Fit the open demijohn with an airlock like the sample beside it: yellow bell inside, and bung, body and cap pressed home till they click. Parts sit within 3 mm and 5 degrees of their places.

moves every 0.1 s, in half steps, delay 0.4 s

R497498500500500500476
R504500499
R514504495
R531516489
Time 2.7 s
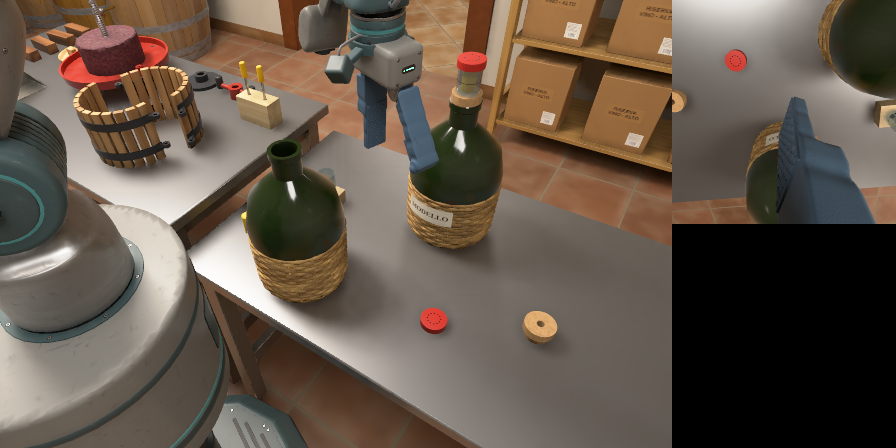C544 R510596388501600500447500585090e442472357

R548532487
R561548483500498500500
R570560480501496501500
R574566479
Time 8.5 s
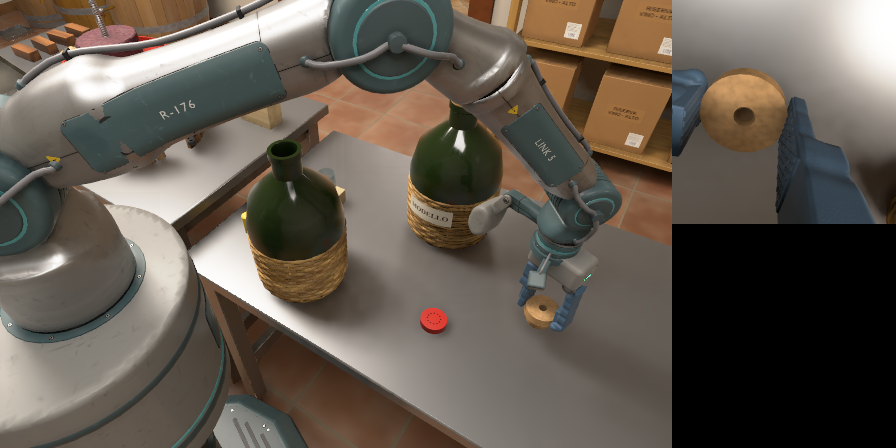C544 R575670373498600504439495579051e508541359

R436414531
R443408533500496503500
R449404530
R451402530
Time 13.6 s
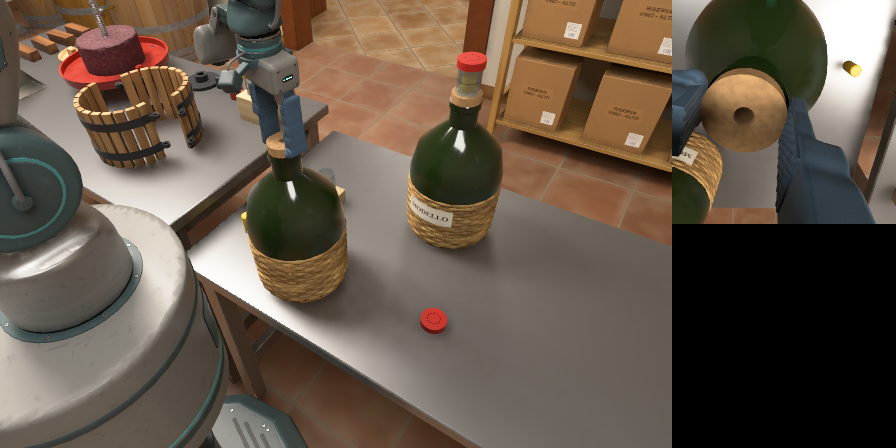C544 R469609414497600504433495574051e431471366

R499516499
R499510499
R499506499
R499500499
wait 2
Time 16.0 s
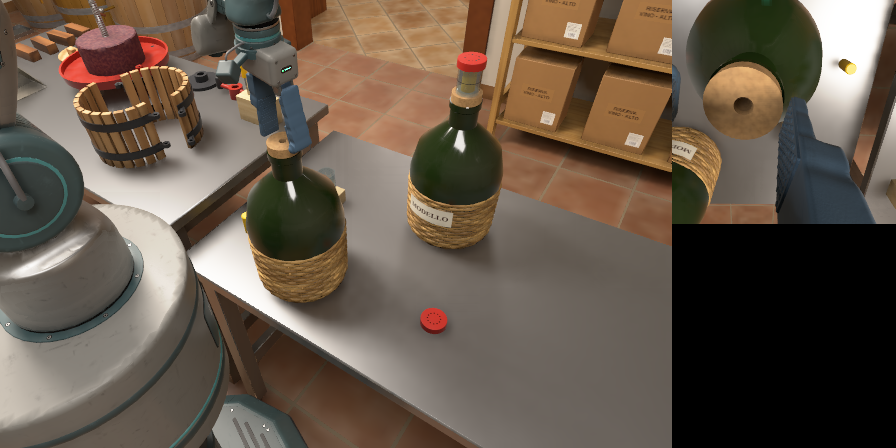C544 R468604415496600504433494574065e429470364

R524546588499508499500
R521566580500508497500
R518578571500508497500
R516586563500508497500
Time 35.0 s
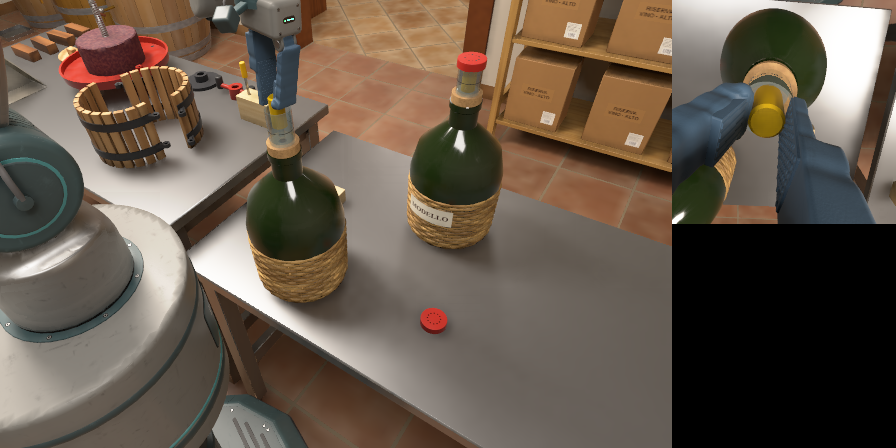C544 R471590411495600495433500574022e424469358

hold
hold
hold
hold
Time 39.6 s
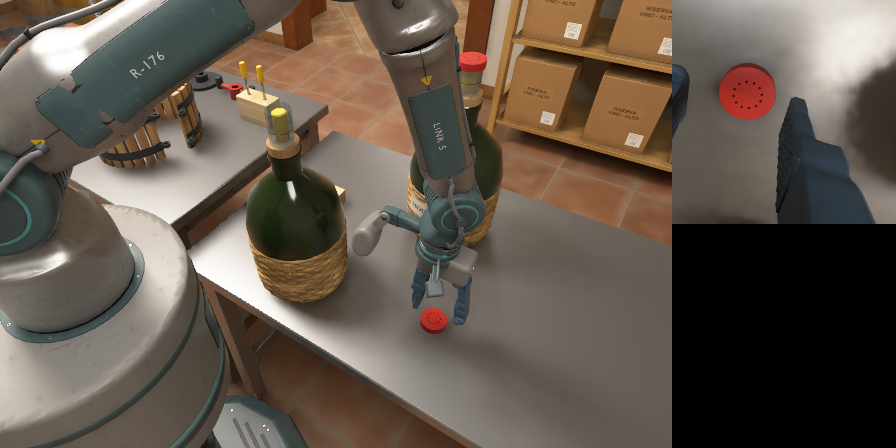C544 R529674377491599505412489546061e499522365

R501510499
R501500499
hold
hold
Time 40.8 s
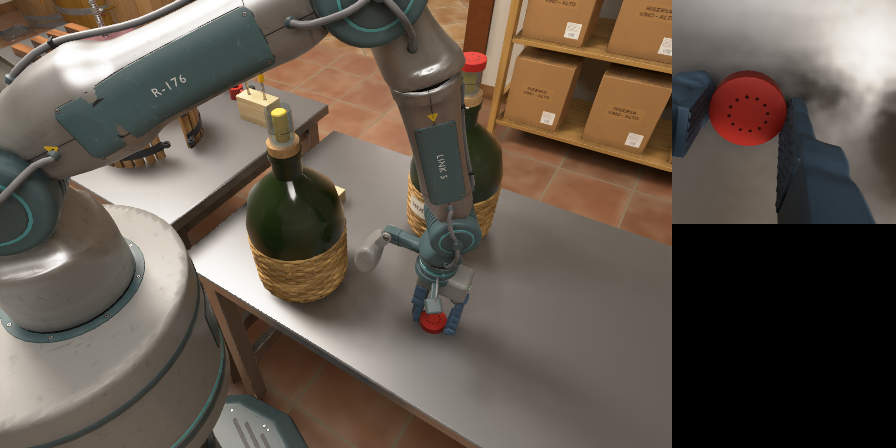C544 R530686378491599506412489546047e504533366

hold
R497486500
R496470501
R491446503
R486424505499502499500
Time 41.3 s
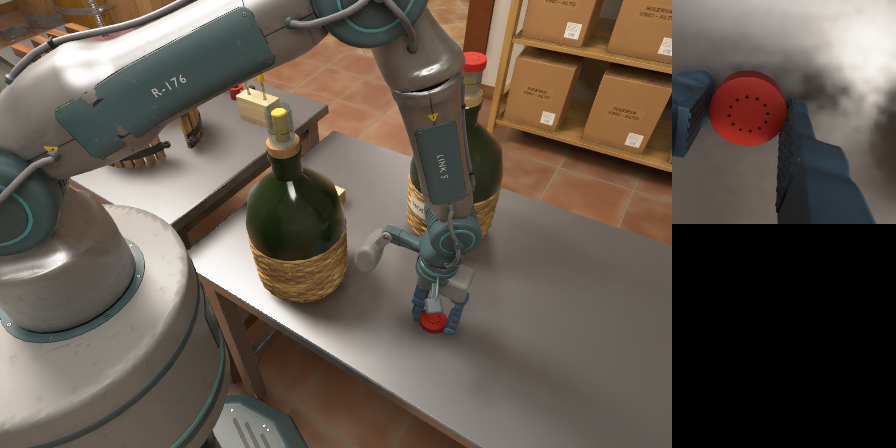C544 R530686379490599506412489546047e504533366

R476408509499504501500
R467400515499506501500
R464396518499508501500
R464396518500510500500
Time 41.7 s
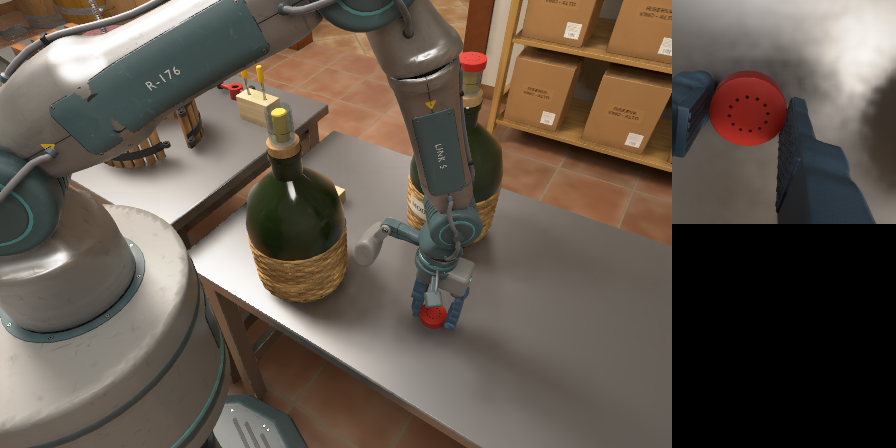C544 R530680379491599506412489546047e501528366

R463398519501510501500
R464398521500510503500
R464396521500510503500
R463398522500510503500
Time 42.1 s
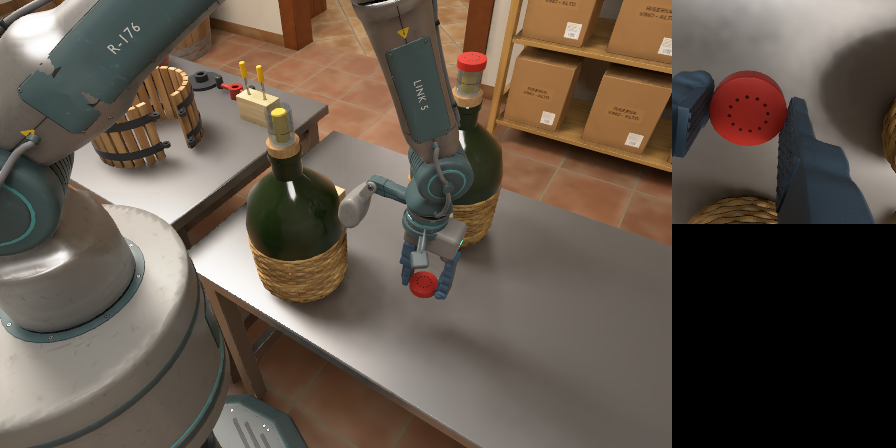C544 R524659381492600505414490550047e490509367

R461398523500510503500
R460400525500510500500
R457402525500510500500
R454402527500510503500
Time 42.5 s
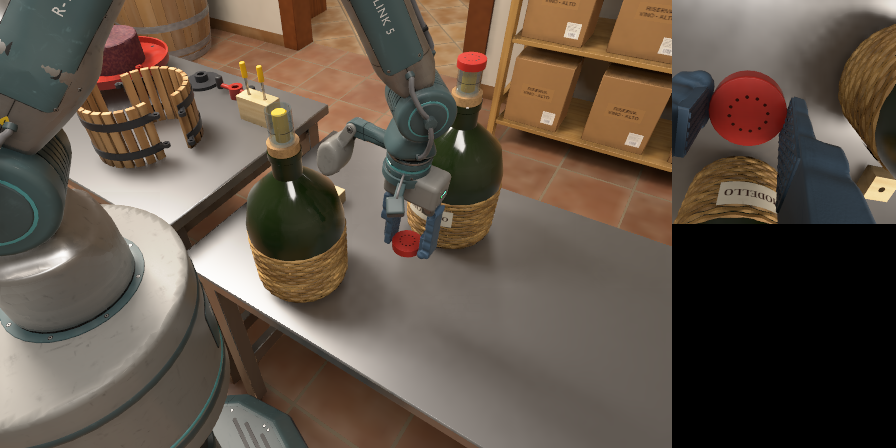C544 R516637386492599506418490557047e474492365

R451404530500510503500
R448408533501510501500
R444412537501510501500
R438418540500510503500
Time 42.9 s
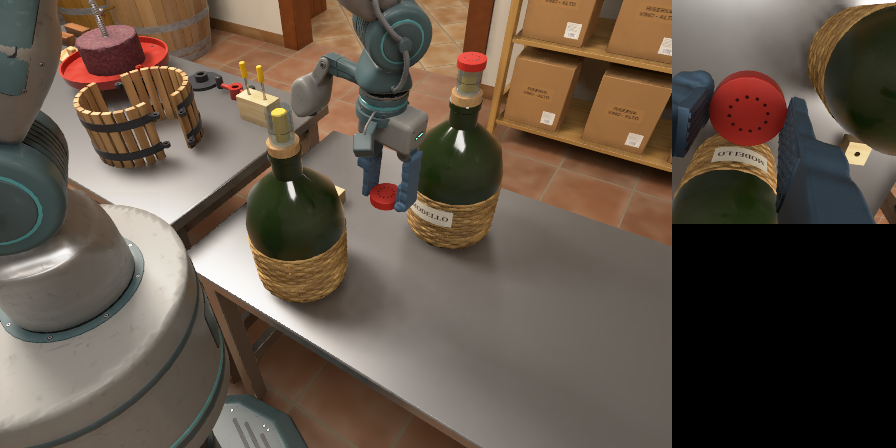C544 R507615391493600507423490563047e456479362

R428430544499508501500
R423444547501506501500
R421466548501506501500
R426488547
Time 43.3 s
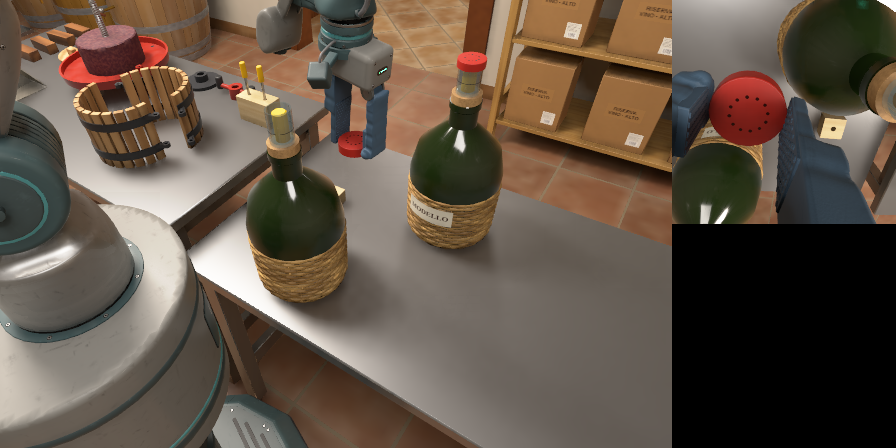C544 R496595398493599508428490569047e437471358

R437508538
R453518529
R471518516501502501500
R486514508
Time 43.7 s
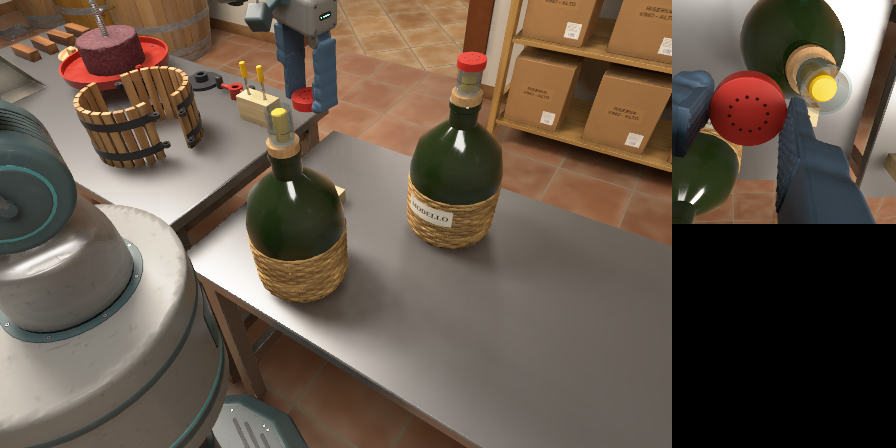C544 R480584407494600507432490573047e423468353

R494506503501500501500
hold
hold
hold
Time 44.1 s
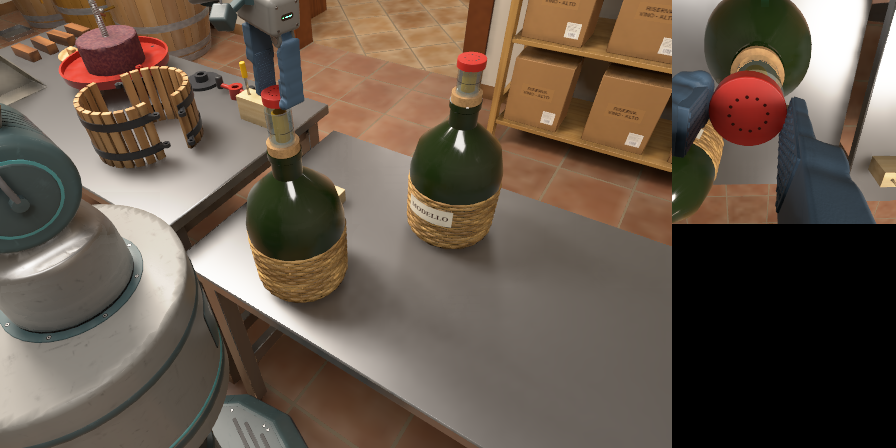C544 R470587414494600507433490574047e421468354

hold
R499500496
hold
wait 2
R499504499
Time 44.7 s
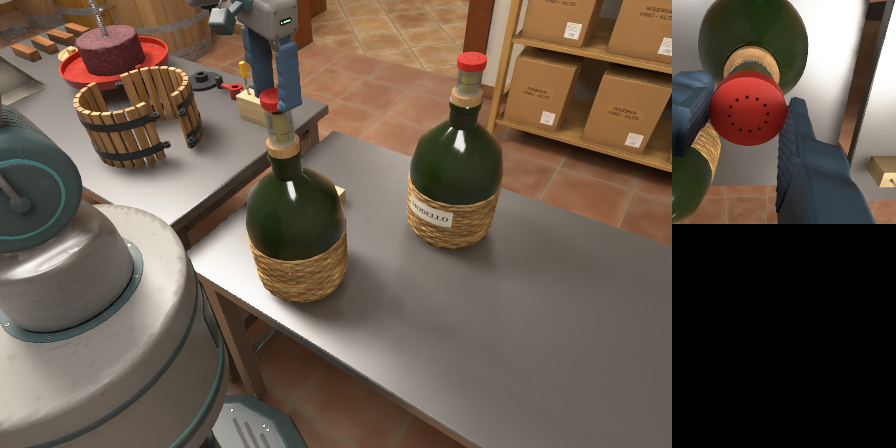C544 R469588414493599508433489574047e421468354

R497510497
R497514497
R499514499
R499514499
R500512497
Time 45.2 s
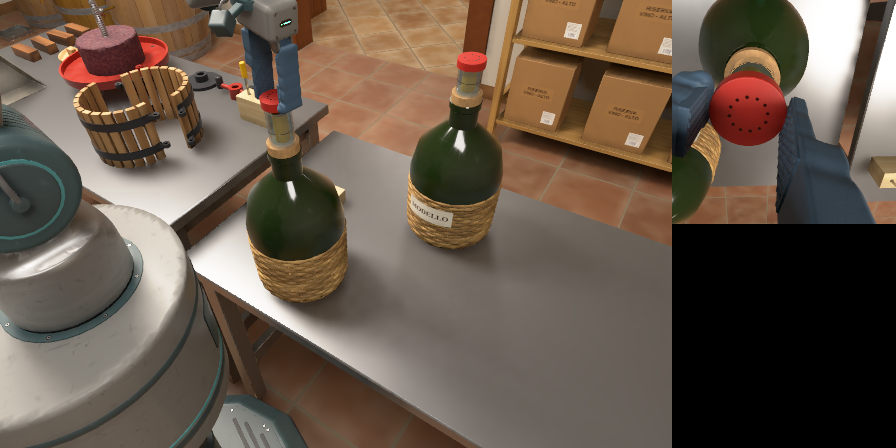C544 R469589414493599508433489574047e421468354

R500510497
R497512497
hold
hold
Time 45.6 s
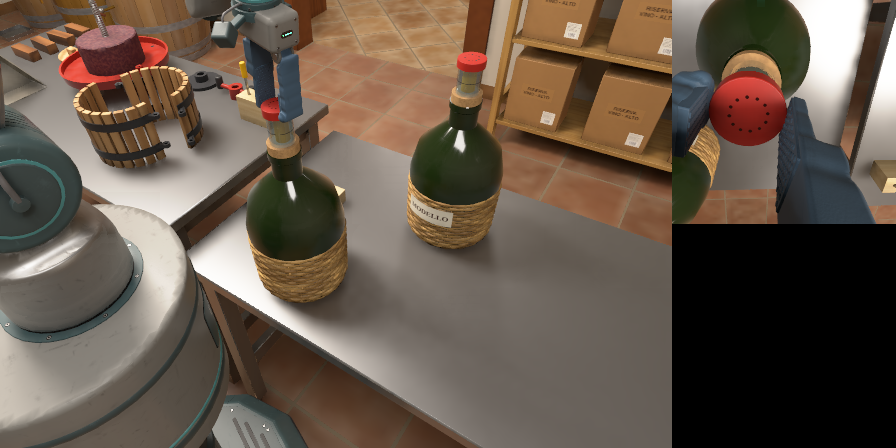C544 R469592414493599508433489574047e423468356

R499510496
R499506496
R497504497
R497502497
hold
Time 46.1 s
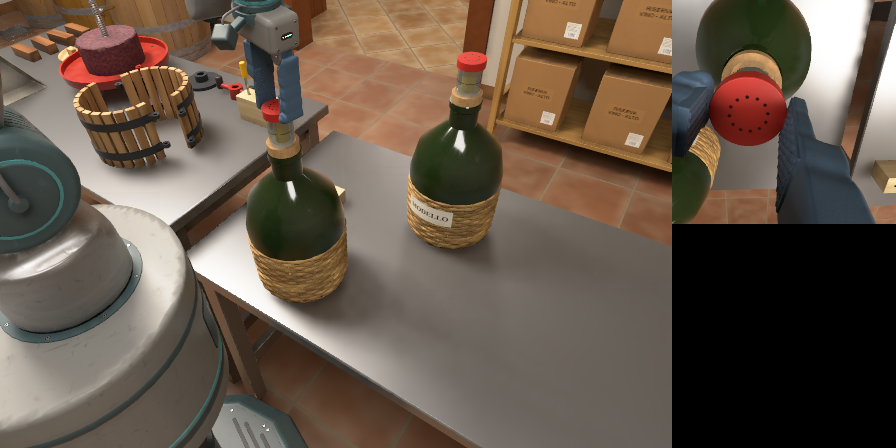C544 R469593414493599508433490574047e423468357

hold
R499498499
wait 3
R499498499500500500514
hold
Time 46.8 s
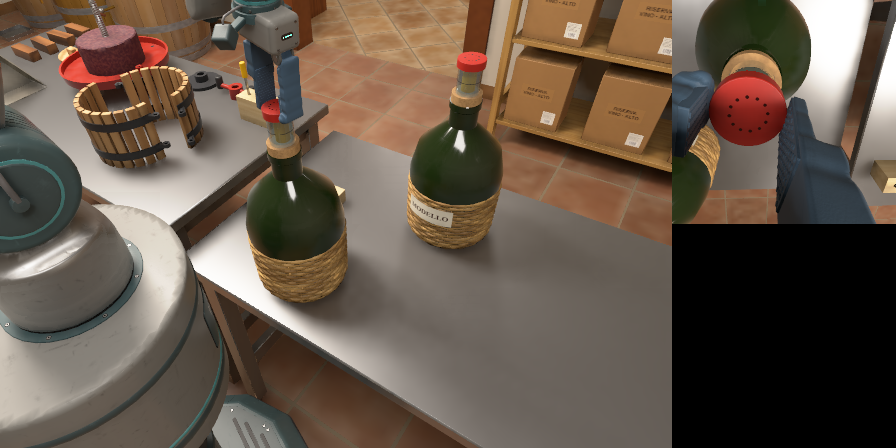C544 R469593414493599508433489574047e423468356

hold
hold
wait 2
R499496499
R496492499
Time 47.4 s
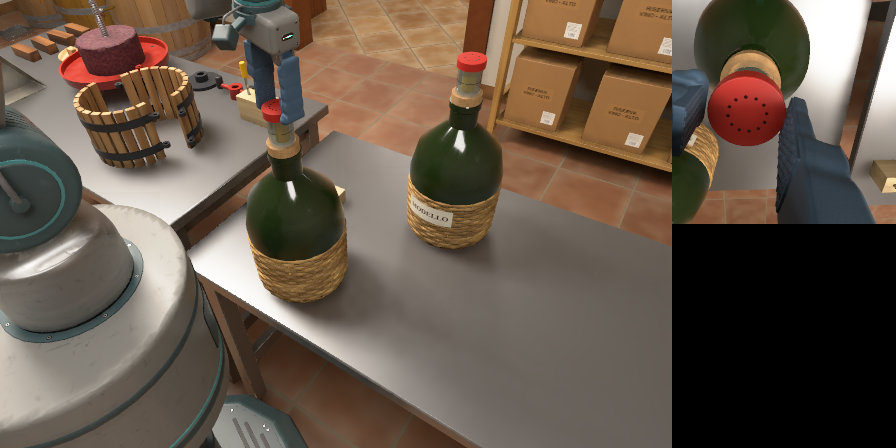C544 R469593414492599508433489574060e423468356

R496488499
R497482500
R499468499
R497448497
R496434493
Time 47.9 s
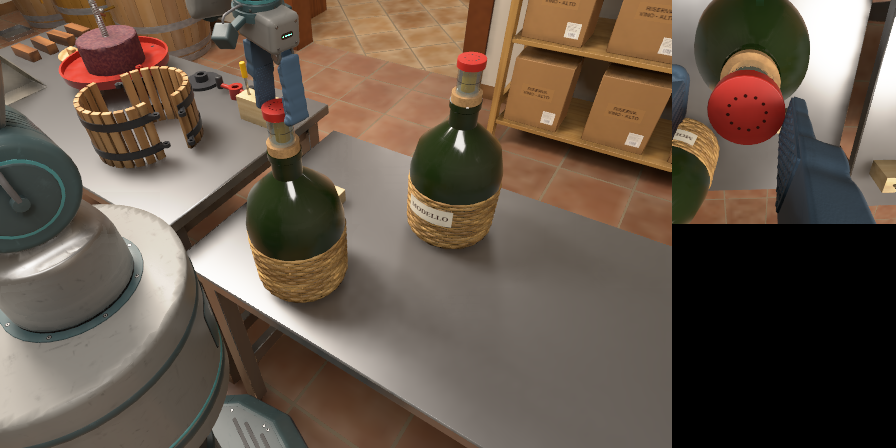C544 R469592414493599508433489574061e423468356

R492426489
R486432483
R482448478
R481468477
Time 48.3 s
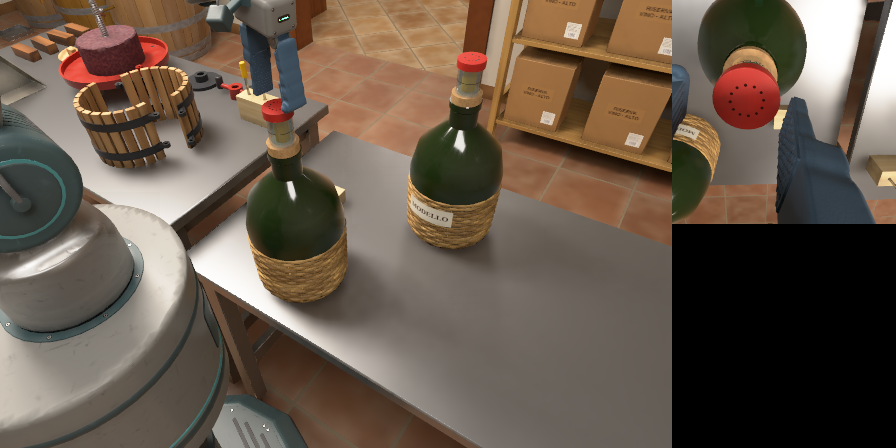C544 R469587414493599508433489574061e419467352

R485482481
R489490488
hold
hold
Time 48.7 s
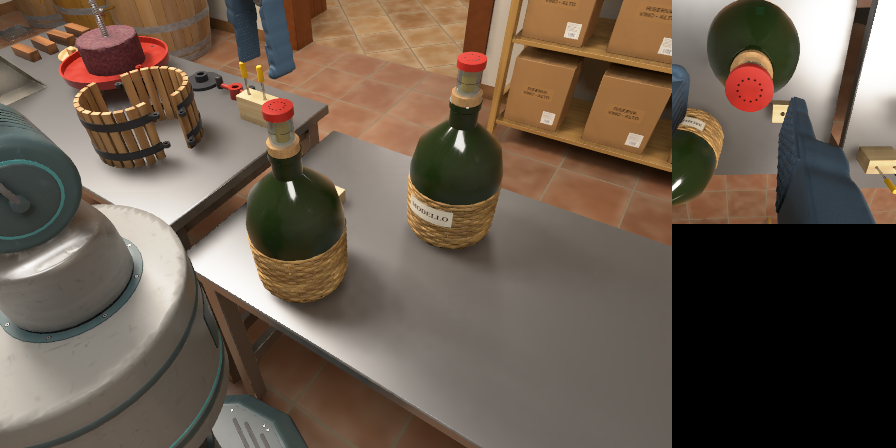C544 R466572411493599508433489574061e411467344

hold
hold
hold
hold
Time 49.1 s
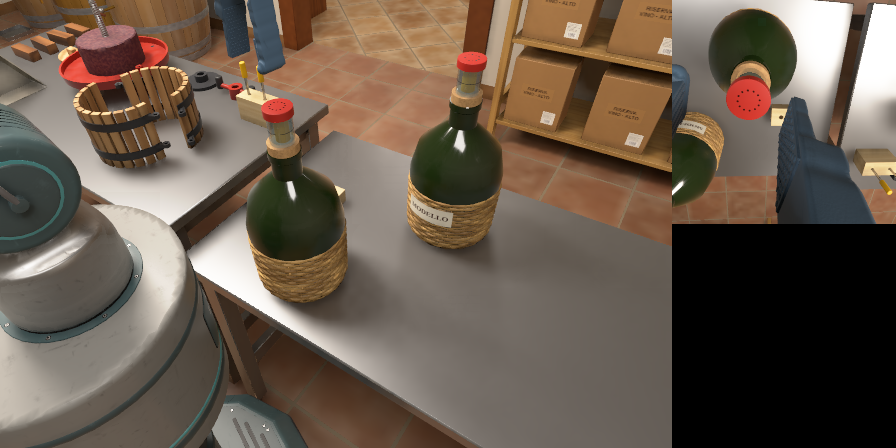C544 R464569408493599508433489574061e409467341

hold
hold
hold
hold
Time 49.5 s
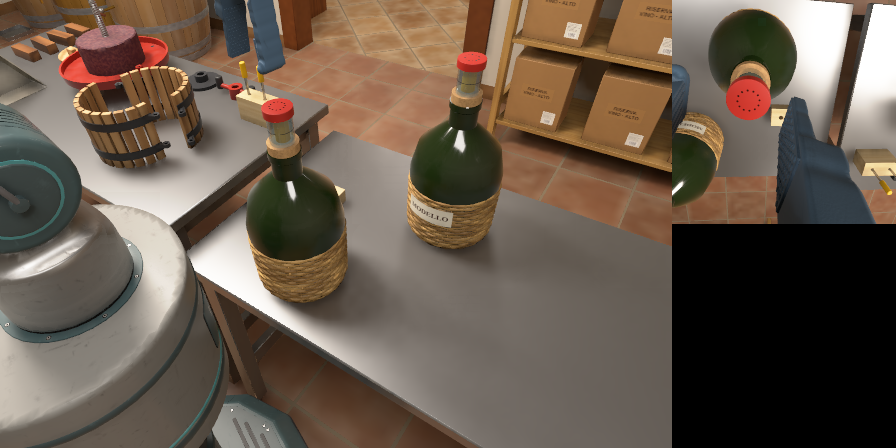C544 R464569408493599508433489574061e409467341

hold
hold
hold
hold
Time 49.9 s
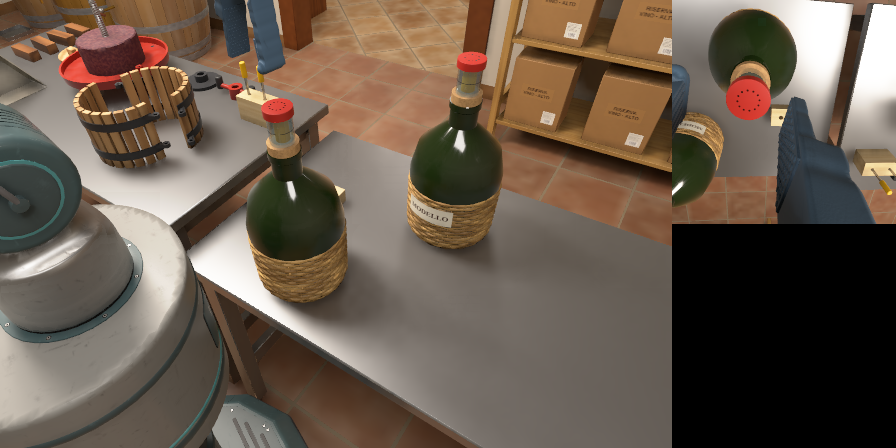C544 R464569408493599508433489574061e409467341

done
